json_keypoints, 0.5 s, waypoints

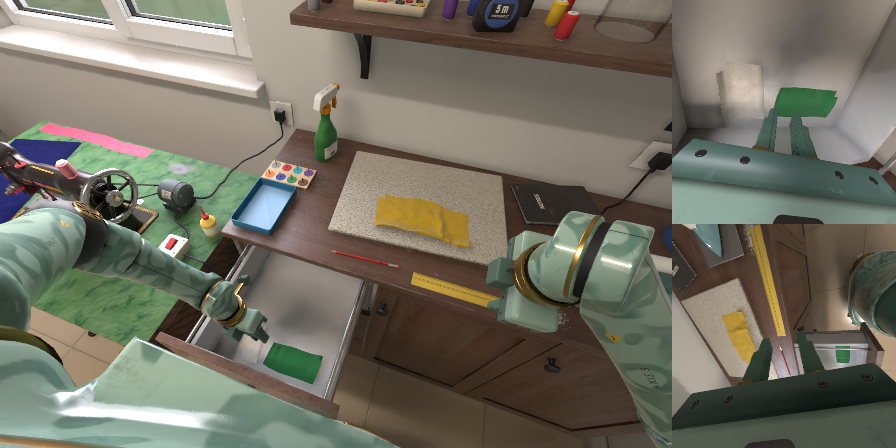R 386 -138 1028, 33 1 -94, -94 -3 -33, 35. L 279 295 665, 0 -33 -94, 0 -94 33, 19. Base. Head 20 52. Camera 110 26 1454, 58 21 -79, 34 -94 0
{"right": {"points": [346.7, -138.5, 1141.4, 412.2, -136.9, 1037.1, 360.2, -138.3, 1019.0]}, "left": {"points": [278.9, 334.7, 778.7, 278.8, 276.7, 671.9, 278.6, 313.3, 659.0]}, "base": [0.0, 0.0, 0.000], "head": [0.350, 0.906]}

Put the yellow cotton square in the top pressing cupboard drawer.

{"right": {"points": [346.6, -138.5, 1141.4, 412.1, -136.9, 1037.1, 360.1, -138.2, 1019.0]}, "left": {"points": [281.3, 328.3, 792.6, 281.0, 274.8, 683.1, 280.7, 315.0, 671.5]}, "base": [0.2, 0.0, -0.001], "head": [0.349, 0.906]}
